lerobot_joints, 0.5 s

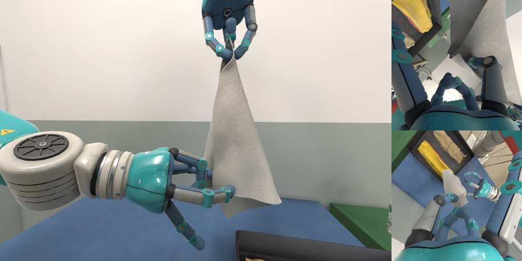R joints 122 19 -83 51 128 -114 -29, 429 -9 427, -22 -13 -97, -1 99 -13, 0, tips 0 -5 122, 98 0 106, 0 6 122, 17 0 79. L joints 73 58 -94 130 -43 -24 28, 385 10 225, 35 -92 -17, 93 36 0, 39, tips 0 29 123, 98 0 107, 0 -23 123, 17 0 79. Torso joints 467. Base. Head 9 6. Camera 168 14 324, 98 15 -10, 15 -99 0
{"right_j1.pos": 122.1, "right_j2.pos": 19.3, "right_j3.pos": -82.7, "right_j4.pos": 50.7, "right_j5.pos": 127.9, "right_j6.pos": -113.8, "right_j7.pos": -29.1, "right_grip.pos": 0, "right_thumb_x.pos": 0.0, "right_thumb_y.pos": -5.1, "right_thumb_z.pos": 121.9, "right_index_x.pos": 98.1, "right_index_y.pos": 0.0, "right_index_z.pos": 106.5, "right_middle_x.pos": 0.0, "right_middle_y.pos": 6.4, "right_middle_z.pos": 121.8, "right_ring_x.pos": 17.3, "right_ring_y.pos": 0.0, "right_ring_z.pos": 79.2, "left_j1.pos": 72.7, "left_j2.pos": 57.6, "left_j3.pos": -94.1, "left_j4.pos": 130.2, "left_j5.pos": -43.4, "left_j6.pos": -23.7, "left_j7.pos": 27.8, "left_grip.pos": 31, "left_thumb_x.pos": 0.0, "left_thumb_y.pos": 29.4, "left_thumb_z.pos": 123.2, "left_index_x.pos": 97.8, "left_index_y.pos": 0.0, "left_index_z.pos": 106.5, "left_middle_x.pos": 0.0, "left_middle_y.pos": -22.8, "left_middle_z.pos": 123.1, "left_ring_x.pos": 17.2, "left_ring_y.pos": 0.0, "left_ring_z.pos": 78.8, "t1.pos": 467.0, "forward.pos": 0.0, "left.pos": 0.0, "turn_left.pos": 0.0, "pan.pos": 8.6, "tilt.pos": 5.6}

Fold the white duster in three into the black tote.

{"right_j1.pos": 122.1, "right_j2.pos": 19.3, "right_j3.pos": -82.7, "right_j4.pos": 50.5, "right_j5.pos": 127.9, "right_j6.pos": -113.9, "right_j7.pos": -29.1, "right_grip.pos": 0, "right_thumb_x.pos": 0.0, "right_thumb_y.pos": -0.9, "right_thumb_z.pos": 119.7, "right_index_x.pos": 97.4, "right_index_y.pos": 0.0, "right_index_z.pos": 106.1, "right_middle_x.pos": 0.0, "right_middle_y.pos": 0.5, "right_middle_z.pos": 118.7, "right_ring_x.pos": 17.3, "right_ring_y.pos": 0.0, "right_ring_z.pos": 79.1, "left_j1.pos": 74.0, "left_j2.pos": 57.0, "left_j3.pos": -95.4, "left_j4.pos": 130.6, "left_j5.pos": -43.0, "left_j6.pos": -25.0, "left_j7.pos": 28.0, "left_grip.pos": 31, "left_thumb_x.pos": 0.0, "left_thumb_y.pos": 29.5, "left_thumb_z.pos": 123.2, "left_index_x.pos": 98.0, "left_index_y.pos": 0.0, "left_index_z.pos": 106.7, "left_middle_x.pos": 0.0, "left_middle_y.pos": -22.6, "left_middle_z.pos": 123.3, "left_ring_x.pos": 17.2, "left_ring_y.pos": 0.0, "left_ring_z.pos": 79.3, "t1.pos": 466.2, "forward.pos": 0.0, "left.pos": 0.0, "turn_left.pos": 0.0, "pan.pos": 8.6, "tilt.pos": 5.7}
